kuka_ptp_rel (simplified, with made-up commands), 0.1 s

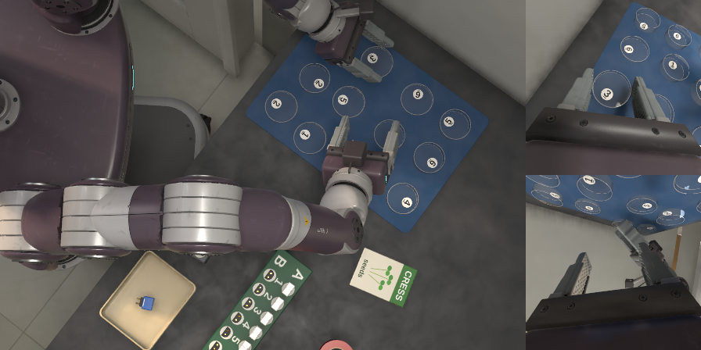R joints -2 46 -1 102 -93 -53 19, 546 5 119, 26 80 -54, -95 11 -30, 72. L joints 2 15 61 81 148 30 18, 567 149 33, 74 -24 -63, -28 -96 3, 58. Torso joints 610. Base. Camera 387 -253 1326, -1 14 -99, 100 6 0

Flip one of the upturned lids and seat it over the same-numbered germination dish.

R: PTP_REL {A1 -0.33, A2 0.70, A3 0.43, A4 -0.30, A5 0.90, A6 0.20, A7 -1.03}
L: PTP_REL {A1 0.67, A2 0.56, A3 -2.34, A4 1.72, A5 -5.69, A6 2.53, A7 7.05}
L: GRIP(55.0)
